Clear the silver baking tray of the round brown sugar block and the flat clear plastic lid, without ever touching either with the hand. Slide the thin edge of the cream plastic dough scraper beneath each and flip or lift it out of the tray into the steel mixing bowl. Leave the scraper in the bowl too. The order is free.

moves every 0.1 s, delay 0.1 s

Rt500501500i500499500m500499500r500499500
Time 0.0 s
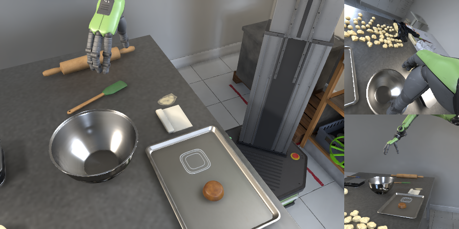C545 R464607408500600500463500407096t515488623i521606624m504606625r487607622e496507475

R501500500499501501500t500509501i500491501m500491500r500491500
R501499499498502502500t500511501i500487501m500488500r500488500
R501498499495504504500t500515501i500486501m500488500r500488500
R502497499493507507500t500513500i500488500m500488500r500488500
R504496500492509509500t500513500i500489500m500488500r500488500
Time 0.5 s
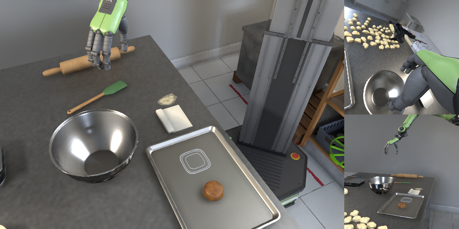C545 R464606407493600494458492410072t515504624i521589626m504592625r488592622e496506478

R505494502491509509500t500512500i500489500m500488500r500488500
R506493504491510508500t500505500i500495500m500490500r500494500
R508494505492511508500t500503500i500495500m500495500r500495500
R510496508492511507500t500503500m500497500r500496500
R513497511492512505500t500505500i500496500
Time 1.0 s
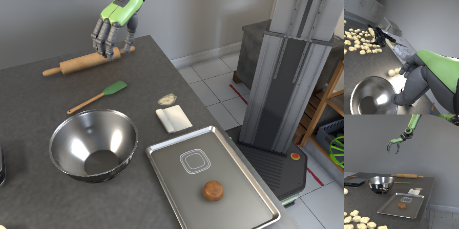C545 R467603409476595481444471422049t515514624i521578626m504579625r488580622e495506482

R517501515492513503500t501518498i500489499m500494499
R522505520492513500500t500504500i500497500m500498500
R526511525493513496500t500497500i500503500m500501500
R528516527494512492500m500502500
R529519527495511489500t500494500
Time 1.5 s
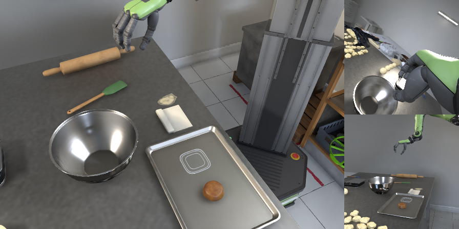C545 R479607420474593474427464442043t515519624i521576625m504577625r488578622e493511485

R529520525496509486500i500501500
R528520523497508485500
R525518520497507485500
R520515516498505487500
R514510511499503491500
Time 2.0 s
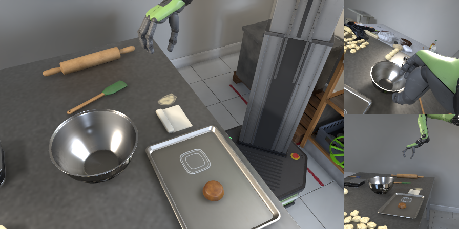C545 R494616431494595470412481456046t515516624i521577625m504577625r488578622e491517491

R508506506500502495500
hold
hold
hold
hold
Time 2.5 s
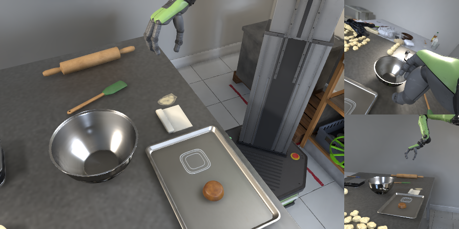C545 R496618433498595470411485458046t515516624i521577625m504577625r488578622e491519492

R500501500
R500504500e500504498
R501509500e500510501
R501515500e500516502
R500519500e500519499
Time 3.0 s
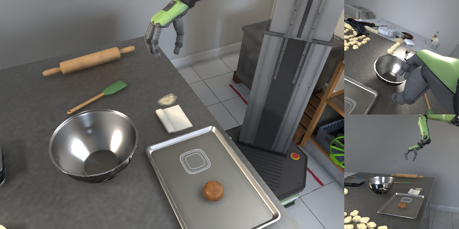C545 R496622433498595470411485457046t515516624i521577625m504577625r488578622e491522492

R500523500e501519493
R500526500e502519487
R501525499e501520491
R500523500e500522497
R500522501e500522501
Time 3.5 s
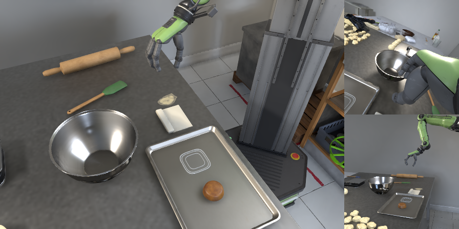C545 R496635432498596471411485458046t515516624i521577625m504577625r488578622e491533488

R500523501e500522498
R500523501e500522499
R500523500e500522500
R500523500e500522500
R501523500e500522500
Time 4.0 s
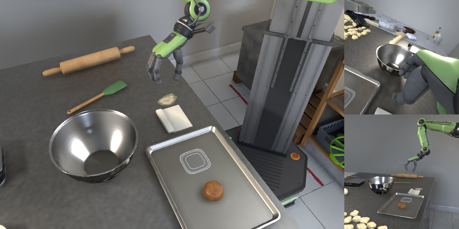C545 R496647433498596471411485458046t515516624i521577625m504577625r488578622e491545488

R501523501e500522500
R500522500e500522501
R500522500e500522501
R500524500e500522498
R500523501e500522499
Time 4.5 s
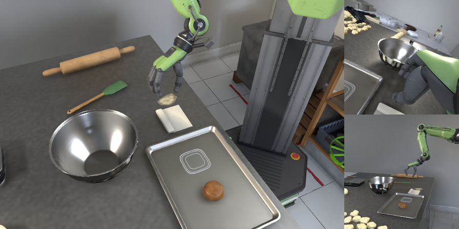C545 R496659433498596471411485458046t515516624i521577625m504577625r488578622e491558488

R500523500e500522499
R500523500e500522499
R500522501e500522501
R500522501e500522501
R501522500e500522500
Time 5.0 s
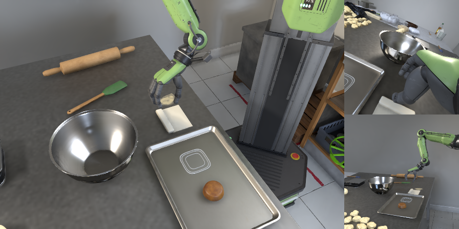C545 R496671433498596471411485458046t515516624i521577625m504577625r488578622e491570488

R501522500e500522501
R500519500e499523508
R500515500e499522513
R500510500e499515508
R500506500e500507502
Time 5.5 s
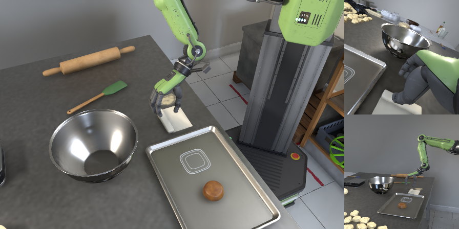C545 R496681433498595470411485457046t515516624i521577625m504577625r488578622e491581492

Re500502500
hold
R501499500
hold
R500500500
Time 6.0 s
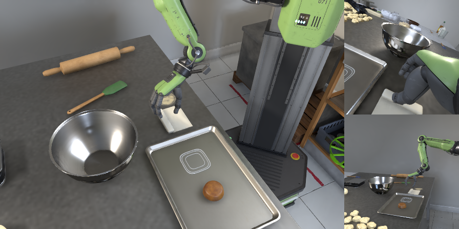C545 R496681433498595470411485457046t515516624i521577625m504577625r488578622e491582491

R499504500501499499500
R499510501502498497500
R497518503503498494500
R494524506505497493500
R494525506506498494500
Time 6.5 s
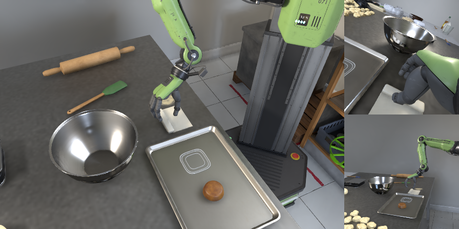C545 R495688434506597475412493454046t515516624i521577625m504577625r488578622e490583491

R496522504505500495500
R499516501504501497500
R500510500
R500506500501500499500
hold
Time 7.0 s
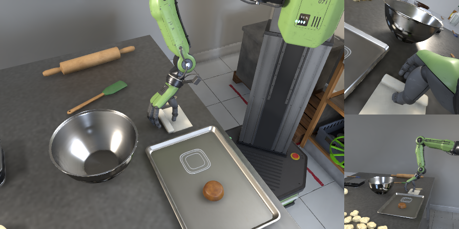C545 R494696435511598481411501454046t515516624i521577625m504577625r488578622e491584482

hold
hold
R500501500501499500500
R500502501501498499500
hold
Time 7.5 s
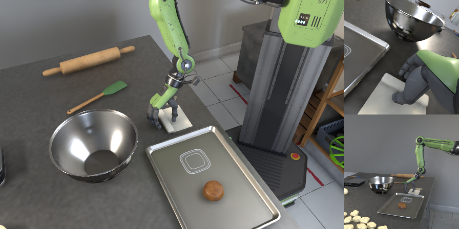C545 R494696436512598482412502453046t515516624i521577625m504577625r488578622e491584483

R500501500
hold
hold
R500502500500499499500m500501501
R500503501501499498500r499501500
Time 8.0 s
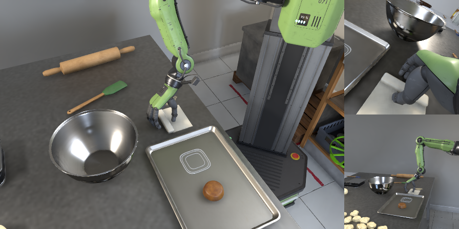C545 R494696436512598482412503452045t515516624i521577625m504576625r488577621e491584483

Rm500502501
hold
R500503500r499502501
hold
Rt500504500i500496500m500498501r500497501
R501501500500501499500t500512500i500488500m500489501r500489501
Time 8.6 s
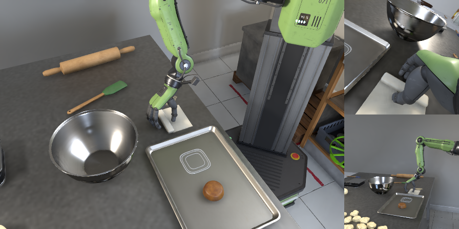C545 R494696436513598483413503452046t515516624i521577625m504576625r487577621e491584482

R501499500499502500500i500488500r500489500
Rt500511500i500487500m500488500r500488500
Rt500510500i500494500m500493500r500494500
R501499500t500497500i500500499m500495500r500495500
Rt501508498i500493498m500498499r500494500
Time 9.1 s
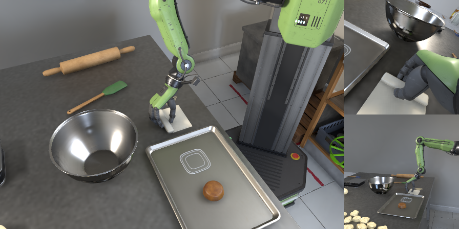C545 R494696436512598482412502453022t515527625i521565626m504564626r487564622e491584483

Rt502525490i499483494m500493496
Rt505541481i499476491m500490495
Rt505544478i499474489m500489495r501492497
R500494500i499473488m501488495e500495501
R500487500i500472488r501491497e500487501
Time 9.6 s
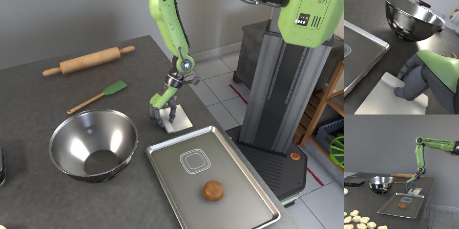C545 R494696436512598482412502453019t517529624i517564625m503562625r487559622e491583483

R500480500i505471488r500496498e500481500
R500479500t501542478e500480500
R500484500e500485500
Re500494499
hold
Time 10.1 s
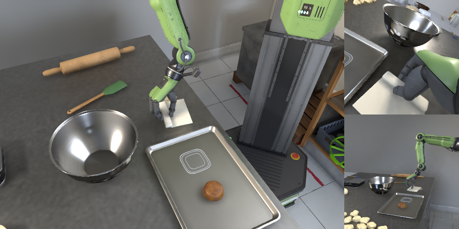C545 R494687436512598482412502453019t518529624i518565626m505562625r487557621e491575483

Rt500542478i501470487m500489495r501496499
hold
hold
R499496500499499501500t500542479i498472488r501493497
R498492500498499501500
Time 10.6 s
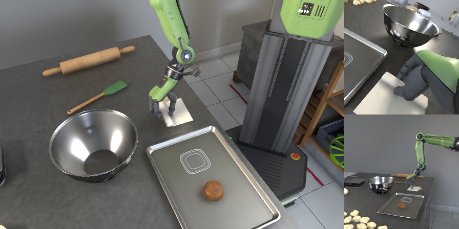C545 R494687436512598482412502453019t516529624i522564626m504562625r488560622e491575484

R496486501496498502500t501541480i497474489m500489495
R496482502494496503500t501541480i496477490r500492497
R496481500493495504500t502540481i495479491m500490496
R498483498493495505500t502540482i494480492m500491496
R499485495492496506500t502539482
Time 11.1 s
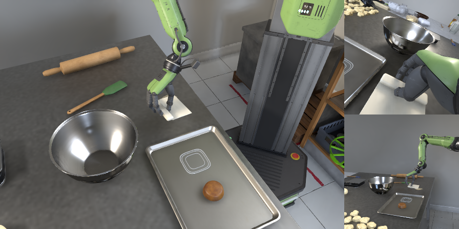C545 R492679436508596474415493448020t514527624i523562625m504562625r487561622e490582510

R500487492492496506500
R500489491492496506500t503538483i500477491
R501491488492496506500t503539482i500476490
R502493485493497507500t503540481m501490496
R503494482493497507500
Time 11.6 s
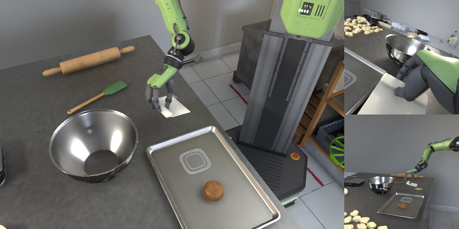C545 R492673430500592461421476444020t515527624i524562626m504562625r487561622e500610532

R504495479494497507500
R504496476494497507500
R505497473495498507500
R506497471495498507500
R506497467496497507500
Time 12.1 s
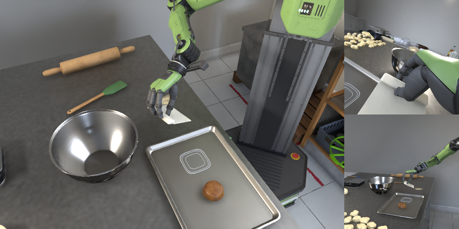C545 R493670418490587451427460444020t515527624i523562626m504562625r487561622e516641529

R506497464497497507500t503539482r501491496
R506498460498497507500
R507498457499496507500
R507498454500495508500
R506498451501495508500
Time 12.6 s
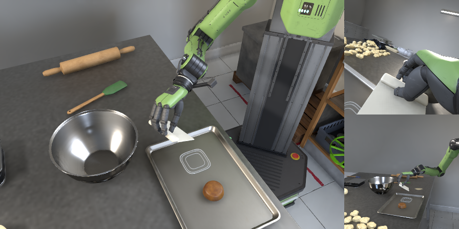C545 R496669397483583447437449441020t515527624i523562626m504562625r487560622e534663505

R505499447502495508500
R505500445503494508500
R505503445504493508500
R504506446505493508500
R503509449505493508500
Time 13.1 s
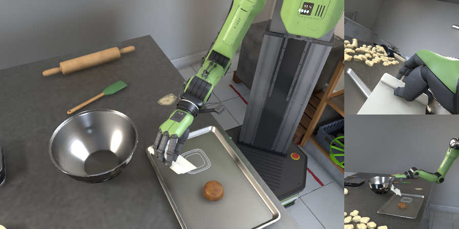C545 R498670368477583449452445432020t515527624i523562626m504562625r487560622e545664473

R503512455505493508500
R503511467505494506500
R502508480503496504500
R501505492
R500502499
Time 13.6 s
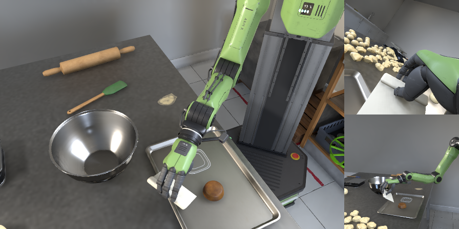C545 R500675349473584453465446424020t515527624i523562626m504562625r487560622e548659458

R500500501500500500500
hold
hold
hold
R504509499498500498500
R509517499496501495500
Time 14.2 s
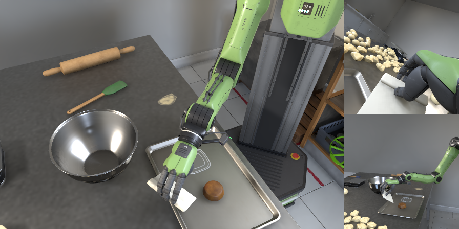C545 R500676349473584452464445424020t515527624i523562626m504562625r487560622e548659458

R509519501497500496500
R506515503
R504510504
R507505507t504539482i496476489m501491496
R520502519500498500500
